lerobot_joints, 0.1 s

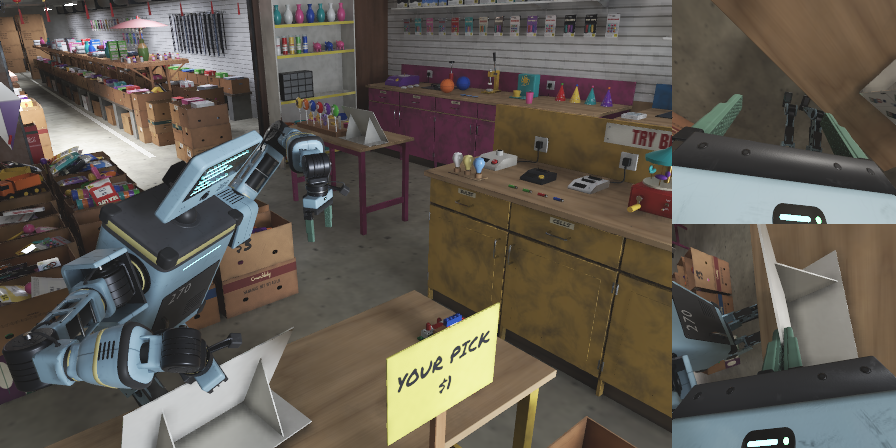R joints 133 69 -95 92 -45 93 -34, 464 -336 262, -21 62 -76, 81 -33 -49, 3. L joints 7 140 42 109 135 -82 45, 433 248 362, 1 0 -100, 0 -100 0, 110. Torso joints 360. Base. Camera 1120 -1051 984, -40 83 -38, 91 42 -4
{"right_j1.pos": 133.0, "right_j2.pos": 69.4, "right_j3.pos": -94.8, "right_j4.pos": 91.7, "right_j5.pos": -44.5, "right_j6.pos": 92.6, "right_j7.pos": -34.1, "right_grip.pos": 3, "left_j1.pos": 7.0, "left_j2.pos": 140.3, "left_j3.pos": 42.4, "left_j4.pos": 109.0, "left_j5.pos": 134.6, "left_j6.pos": -82.3, "left_j7.pos": 45.0, "left_grip.pos": 100, "t1.pos": 360.4, "forward.pos": 0.0, "left.pos": 0.0, "turn_left.pos": 0.0}

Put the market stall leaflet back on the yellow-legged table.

{"right_j1.pos": 132.6, "right_j2.pos": 64.4, "right_j3.pos": -94.9, "right_j4.pos": 91.9, "right_j5.pos": -43.7, "right_j6.pos": 88.8, "right_j7.pos": -30.7, "right_grip.pos": 0, "left_j1.pos": 7.0, "left_j2.pos": 140.2, "left_j3.pos": 42.4, "left_j4.pos": 109.1, "left_j5.pos": 134.6, "left_j6.pos": -82.2, "left_j7.pos": 45.0, "left_grip.pos": 100, "t1.pos": 361.1, "forward.pos": 0.1, "left.pos": 0.1, "turn_left.pos": 0.0}
